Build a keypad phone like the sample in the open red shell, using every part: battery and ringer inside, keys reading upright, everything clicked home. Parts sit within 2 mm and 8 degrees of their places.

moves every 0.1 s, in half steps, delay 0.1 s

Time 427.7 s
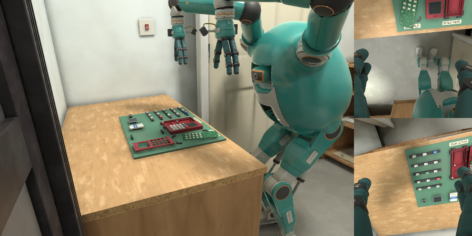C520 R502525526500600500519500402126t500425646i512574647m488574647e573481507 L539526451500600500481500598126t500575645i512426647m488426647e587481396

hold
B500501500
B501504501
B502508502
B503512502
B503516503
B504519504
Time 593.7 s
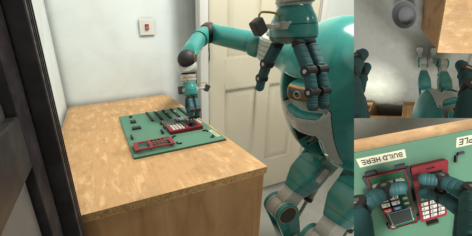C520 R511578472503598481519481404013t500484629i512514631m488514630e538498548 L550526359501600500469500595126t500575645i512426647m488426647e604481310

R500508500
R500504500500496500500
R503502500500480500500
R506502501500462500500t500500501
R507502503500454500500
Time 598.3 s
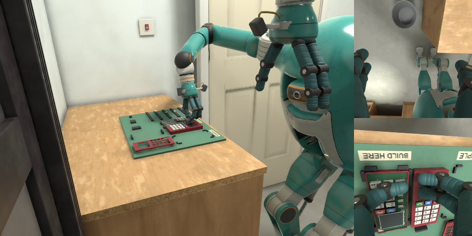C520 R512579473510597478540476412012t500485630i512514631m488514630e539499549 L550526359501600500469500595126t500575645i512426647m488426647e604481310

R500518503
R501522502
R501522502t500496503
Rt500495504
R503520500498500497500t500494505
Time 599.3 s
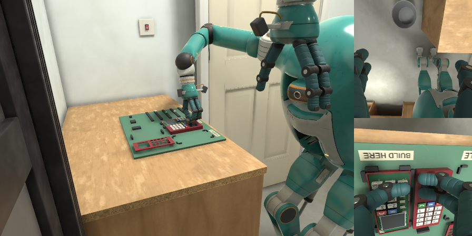C520 R511580473508598480540478411010t500487627i512514631m488514630e538500549 L550526359500600500469500595126t500575645i512426647m488426647e604481310

R477472523500504500500t500493505
R458472544504510502500t500499501
R442480557507512503500t500504497
R433488564508510504500t500505496
R430494568509510503500e503494500
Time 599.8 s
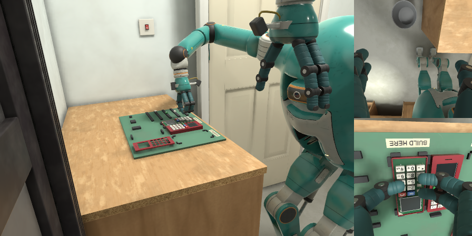C520 R503574482507598482535480408017t500480633i512514631m488514630e541498551 L550526359500600500469500595126t500575645i512426647m488426647e604481310

R432496570509510503500e498496497
R432498567509510503500e494500495
R434504566508510501500
R434506563508508501500
R439506560508508504500
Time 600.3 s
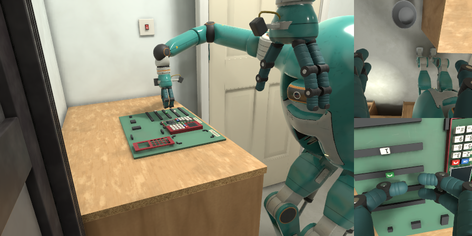C520 R484573501503599489527488404013t500484630i512514631m488514630e540498550 L550526359500600500469500595126t500575645i512426647m488426647e604481310

R449508550507508503500
R458508541504506502500
R469510529
R479508519
R490504510
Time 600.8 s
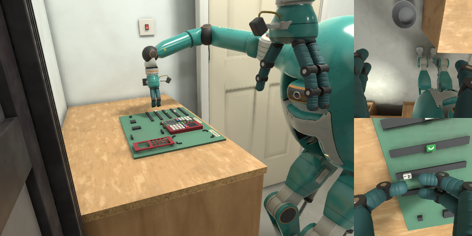C520 R471576513501600493521493403013t500484629i512514631m488514630e536501547 L550526359500600500469500595126t500575645i512426647m488426647e604481310

hold
R500502500
hold
hold
hold
R502510499
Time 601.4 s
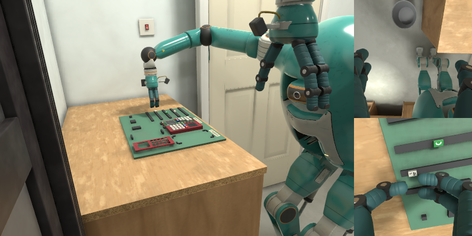C520 R469576515501600493521493403013t500484629i512514631m488514630e536501547 L550526359501600500469500595126t500575645i512426647m488426647e604481310

R502522499500502500500
R500524500502504499500
R500518500
R500512500
R500508500
